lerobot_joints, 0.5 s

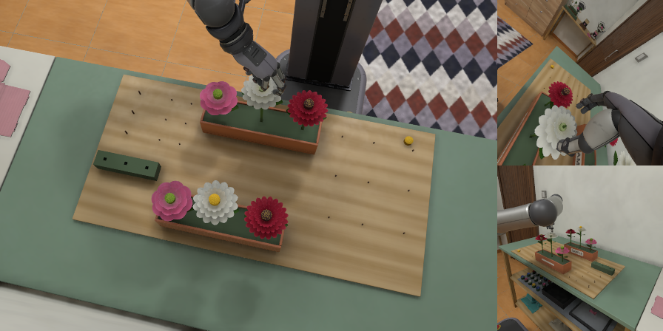R joints 132 71 61 119 -59 -59 -26, 428 -145 1050, 0 0 -100, 38 92 0, 59, tips 13 3 105, 20 75 105, 5 75 105, -9 33 55. Torso joints 766. Base. Camera 886 -65 1859, -31 -8 -95, -21 98 -1
{"j1.pos": 131.8, "j2.pos": 70.7, "j3.pos": 60.8, "j4.pos": 118.8, "j5.pos": -58.8, "j6.pos": -59.1, "j7.pos": -26.4, "grip.pos": 74, "thumb_x.pos": 12.8, "thumb_y.pos": 3.0, "thumb_z.pos": 104.7, "index_x.pos": 19.9, "index_y.pos": 75.0, "index_z.pos": 105.2, "middle_x.pos": 5.3, "middle_y.pos": 75.2, "middle_z.pos": 105.1, "ring_x.pos": -8.6, "ring_y.pos": 33.5, "ring_z.pos": 55.2, "t1.pos": 766.4, "forward.pos": 0.0, "left.pos": 0.0, "turn_left.pos": 0.0}

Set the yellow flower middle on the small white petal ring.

{"j1.pos": 130.9, "j2.pos": 54.9, "j3.pos": 65.5, "j4.pos": 118.5, "j5.pos": -54.8, "j6.pos": -53.2, "j7.pos": -19.5, "grip.pos": 74, "thumb_x.pos": 13.0, "thumb_y.pos": 3.1, "thumb_z.pos": 104.8, "index_x.pos": 19.9, "index_y.pos": 75.2, "index_z.pos": 105.2, "middle_x.pos": 5.2, "middle_y.pos": 74.9, "middle_z.pos": 105.0, "ring_x.pos": -8.6, "ring_y.pos": 33.5, "ring_z.pos": 55.3, "t1.pos": 765.3, "forward.pos": 0.0, "left.pos": 0.1, "turn_left.pos": 0.0}
